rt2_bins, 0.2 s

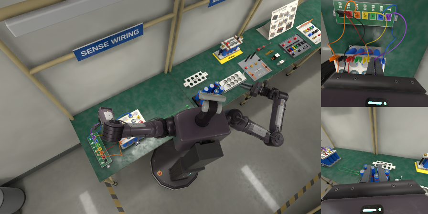R 349 -471 372, 66 67 -34, 71 -70 0, 18. L 242 540 191, 1 -2 -100, 94 35 0, 2. Base. Camera -261 349 1560, 40 -14 -91, -18 -98 7

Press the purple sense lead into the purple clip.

0 128 128 128 128 128 128 213 129 126 118 128 128 128 245 128 128 128
